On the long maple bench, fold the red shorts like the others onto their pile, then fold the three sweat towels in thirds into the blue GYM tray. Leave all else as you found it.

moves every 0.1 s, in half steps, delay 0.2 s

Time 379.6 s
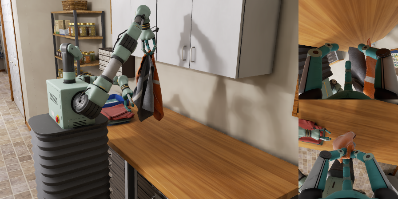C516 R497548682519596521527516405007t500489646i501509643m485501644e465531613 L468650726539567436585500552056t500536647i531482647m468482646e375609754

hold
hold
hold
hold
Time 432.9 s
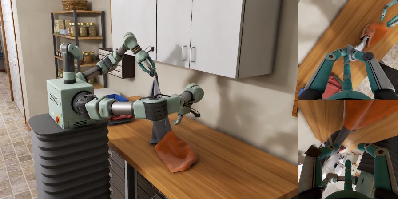C516 R531628616469572562417511445054t500465646i531517646m470517647e502588528 L501577680559581496514485402000t500509648i506496648m496493648e427572723

R481498501506516505500 L510478493481468504500
R483498500508516504500 L513478494481468504500
R483498500509516506500 L511480492479470505500e509478474
R483498500509516506500 L510482493479470505500e506478477
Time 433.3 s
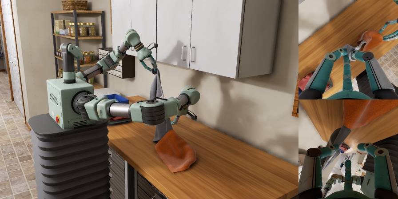C516 R529627617473568568411510455054t500465646i531517646m470517647e499590523 L505573678557582498534473410000t500509648i507496648m497493648e429568718

R481498501508514504500 L509484496481468504500e506478477
R481496501508514504500 L509486496481468504500
R481496501508514504500 L509486496481468501500
R484496501509514506500 L508488494481468501500
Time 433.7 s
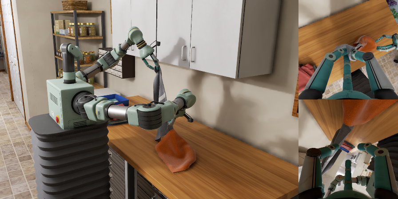C516 R526628616477564574407509463054t500465646i531517646m470517647e496593517 L507571677555583498551465421000t500509648i507496648m497493648e430564714

R484498501509512506500 L508488497481468501500e507486478
R484500501508512504500 L508488497481468501500
R482500503509512503500 L508488497483466500500
R482498503509512503500 L507488495483466500500
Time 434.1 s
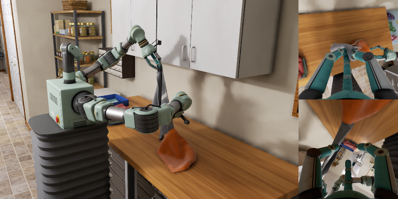C516 R524627617482559579404508472054t500465646i531517646m470517647e493595513 L510569676554584499566457439000t500509648i507496648m497493648e432562710

R483500504509510503500 L507488495481466501500e507484475
R483500504509510503500 L507488495481468501500
R483502504508512504500 L508490497483468500500
R483502504508512504500 L506492498483468500500
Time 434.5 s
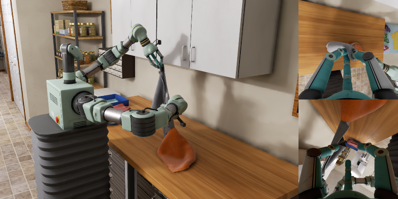C516 R522628617487553584402507481054t500465646i531517646m470517647e490597510 L512567675553585501579451463000t500509648i507496648m497494647e433559707

R485502506509512503500 L506492498481468501500
R483502507509512503500 L505490497481466501500e507488475
R483502507509512503500 L506492498481466501500e507486475
R485502506508512504500 L505492497483466500500
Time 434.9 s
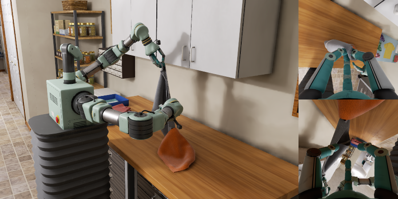C516 R520628618492548587401505488054t500465646i531517646m470517647e487599507 L514566675553585502584448483000t500509648i507496648m497494647e434557703

R485500506508510504500 L505494497484468501500
R485500506509510503500 L504494499484468501500
R485502506509512503500 L504494499483468500500
R485502506508510504500 L502496499486472500500
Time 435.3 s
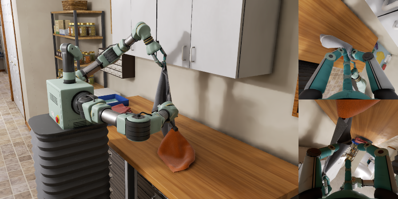C516 R517629619498543590400503497054t500465646i531517646m470517647e485600505 L516565674551586504585449511000t500509648i507496648m497494647e435555699

R487500506507508503500 L500496500488480501500e503494483
hold
L497496502497496500500
hold
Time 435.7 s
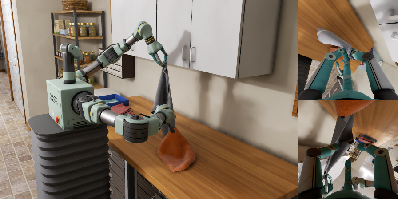C516 R516630620503538593400501503054t500465646i531517646m470517647e483601503 L517565674550587505582451530000t500509648i507496648m497494647e435554696

R496496501
hold
hold
hold
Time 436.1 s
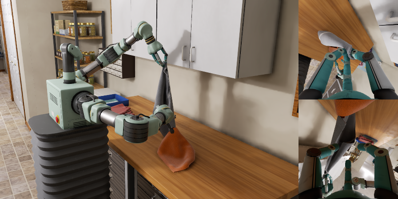C516 R516630620503538593400500503054t500465646i531517646m470517647e483601503 L518565674550587505582452531000t500509648i507496648m497494647e435554696

hold
hold
hold
hold
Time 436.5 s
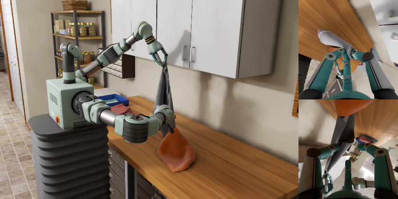C516 R515630620503538593400501503054t500465646i531517646m470517647e482601503 L518565674550587505582452530000t500509648i507496648m497494647e435554696

hold
hold
hold
hold
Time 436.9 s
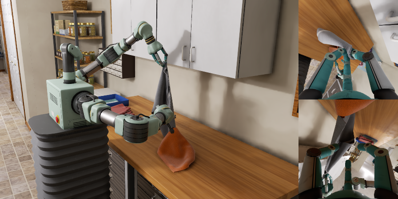C516 R515630620503538593400501503054t500465646i531517646m470517647e482601503 L518565674550587505582452530000t500509648i507496648m497494647e435554696

hold
hold
hold
hold
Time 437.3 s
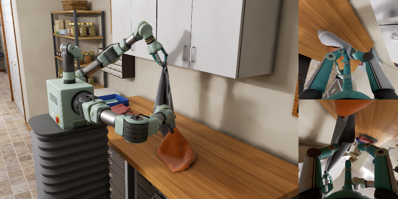C516 R515630620503538593400501503054t500465646i531517646m470517647e482601503 L518565674550587505582452530000t500509648i507496648m497494647e435554696

hold
hold
hold
hold
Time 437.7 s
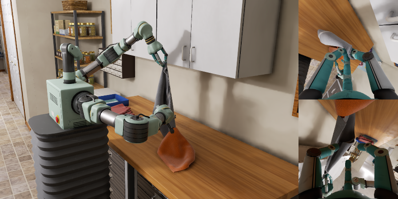C516 R515630620503538593400501503054t500465646i531517646m470517647e482601503 L518565674550587505582452530000t500509648i507496648m497494647e435554696

hold
hold
L494498502504506499500
L494498502507512500500
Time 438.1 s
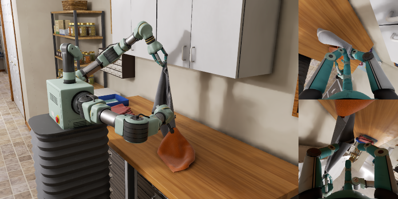C516 R515630620503538593400501503054t500465646i531517646m470517647e482601503 L518565674550587505582452530000t500509648i507496648m497494647e435554696

L493496505513520501500
L495496506516526501500
L495496506518530502500
L495498506518532502500
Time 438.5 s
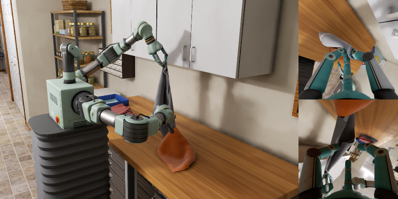C516 R515630620503538593400501503054t500465646i531517646m470517647e482601503 L517565675549587505585451520000t500509648i507496648m497494647e435553696

L493496505518532502500
L495496506517530500500
L495496506517530500500
L493498507518532502500
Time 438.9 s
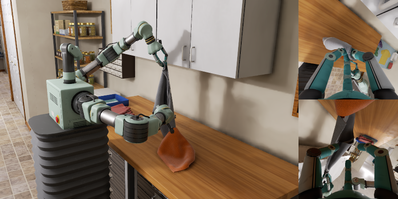C516 R515630620503538593400501503054t500465646i531517646m470517647e482601503 L517565675549587505587451499000t500509648i507496648m497494647e434552696

L492498506518532502500
L493498505518532502500
L495498506520530501500
L495496506520530501500
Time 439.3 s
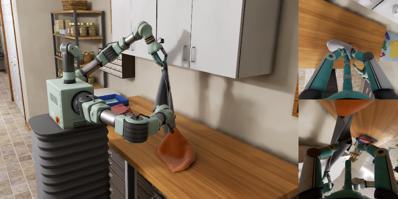C516 R515630620503538593400501503054t500465646i531517646m470517647e482601503 L517565677549587505585453476000t500509648i507496648m497494647e433552697

L495496506518532502500
L495496506518532502500
L495498506518530502500
L493496505518530502500
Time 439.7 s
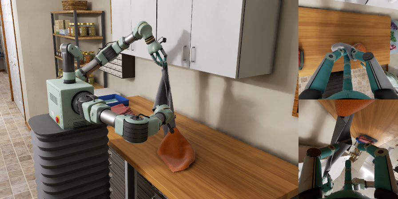C516 R515630620503538593400501503054t500465646i531517646m470517647e482601503 L517565677549587506578459453000t500509648i507496648m497494647e432551698

L495496506518532502500
L493496507518532502500
L493498507517532500500
L493498505517530500500
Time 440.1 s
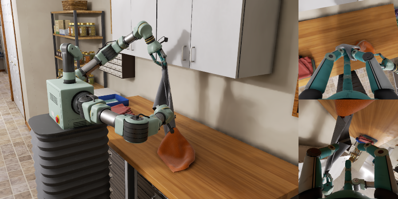C516 R515630620503538593400501503054t500465646i531517646m470517647e482601503 L517565679549587507566468431000t500509648i507496648m497494647e432550698

L493498505516524501500
L495498503511518502500
L496498501506510501500
hold
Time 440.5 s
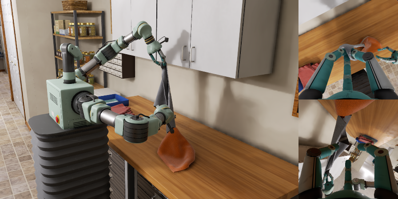C516 R515630620503538593400501503054t500465646i531517646m470517647e482601503 L517565679549587507553476419000t500509648i507496648m497494647e431549699

L496496501502502499500
L494496502
hold
hold
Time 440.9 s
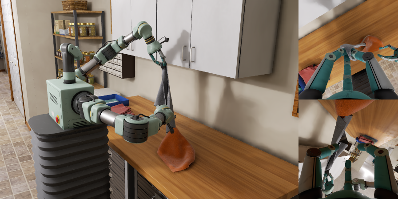C516 R516630620503538593400501503054t500465646i531517646m470517647e482601503 L517565679549587507549479416000t500509648i507496648m497494647e431549699

hold
hold
hold
hold
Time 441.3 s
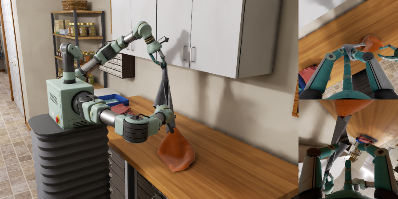C516 R515630620503538593400501503054t500465646i531517646m470517647e482601503 L517565680549587507549479416000t500509648i507496648m497494647e430549699

hold
hold
hold
hold
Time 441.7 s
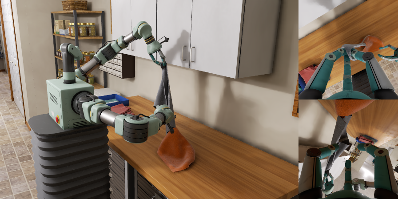C516 R515630620503538593400501503054t500465646i531517646m470517647e482601503 L517565680549587507549479416000t500509648i507496648m497494647e430549699

hold
hold
hold
hold
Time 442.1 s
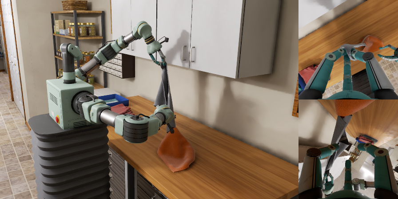C516 R515630620503538593400501503054t500465646i531517646m470517647e482601503 L517565680549587507549479416000t500509648i507496648m497494647e430549699

R489494512502502499500t500502500i498499500m502499500
R483492521503506500500t500510500i491495500m509495500
R477490533504510499500t500503499i496498499m504498499
R475488542507512500500t500510497i487493496m513493495
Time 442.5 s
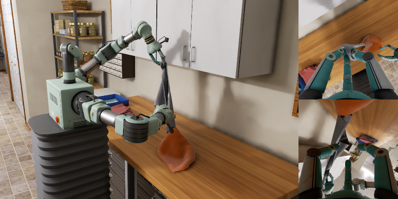C516 R515630621504537593400501504052t500466646i530517646m470517647e483601503 L517565680549587507549479416000t500509648i507496648m497494647e430549699

R475486542509512499500t500504500i496498500m504498500
R477486538507510500500t500502501i498499501m502499501
R481488533506508498500t500501502i501500503m499501503
R483490531506508498500t500505498i493496497m507496497
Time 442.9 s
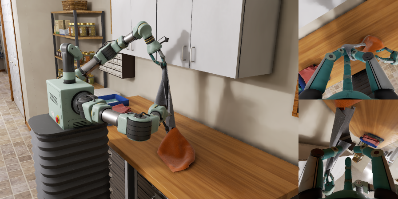C516 R512628628511533594401501511032t500475645i520512645m480512645e485600505 L517565680549587507549479416000t500509648i507496648m497494647e430549699

R484492533507508500500t500501500i499500500m501500500
R486490539507510500500
R486488544507512500500i503502502
R488486550509514499500m498501501
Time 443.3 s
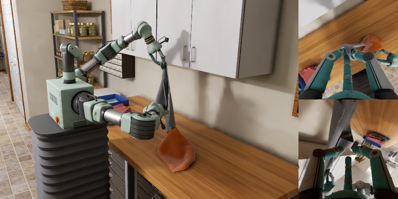C516 R509627634515529594401500516027t500477645i518511645m482511645e489601509 L517565680549587507549479416000t500509648i507496648m497494647e430549699

R492484552510514498500e537556553
R502484555510512498500e534576556
R511488554510512498500e529590563
R519488555509512496500e525598571
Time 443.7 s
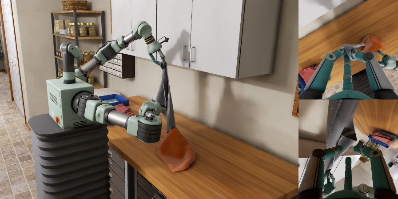C516 R508625642522525594403500523032t500476646i521512647m480512646e496607517 L517565680549587507549479416000t500509648i507496648m497494647e430549699

R521492554508510497500e518600571
R521496554e515582570
R515500550502504499500e513560564
R511502544502502499500e511540554
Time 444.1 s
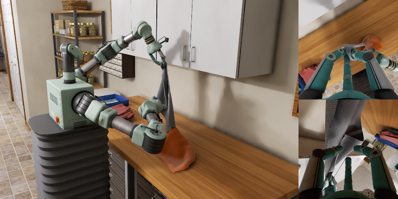C516 R512623654530519594405500530032t500476646i521512647m479512646e500624529 L517565680549587507549479416000t500509648i507496648m497494647e430549699

R505502531e506528537
R501500516
hold
hold
